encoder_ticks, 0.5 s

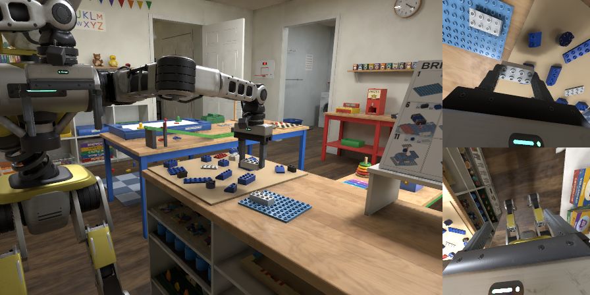R joints 108 11 -78 112 -67 97 -76, 278 20 1049, 0 0 -100, 0 -100 0, 110. L joints 97 -1 98 103 -95 -80 1, 310 520 894, -1 0 -100, -98 -20 1, 62. Torso joints 363. Base. Camera 924 -102 1144, -76 61 -23, 63 78 1
3282,2177,1161,3321,1283,3153,1183,110,3150,2038,3168,3217,964,1133,2055,62,363,0,0,2048

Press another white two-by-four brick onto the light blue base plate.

3281,2177,1160,3323,1282,3151,1184,110,3100,2009,3211,3041,989,1160,2196,52,364,0,0,2048
